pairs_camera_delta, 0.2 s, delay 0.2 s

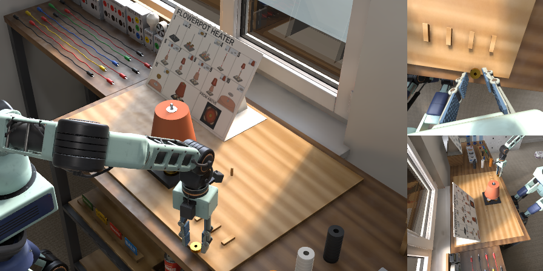R -21 269 1543, -1 79 62, 90 27 -34, 41. Base. Camera 1217, 0 -78 -62

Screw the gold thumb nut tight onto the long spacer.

position x=+0 y=+4 z=+4 rotation rx=+0.0 ry=+0.1 rz=-0.1
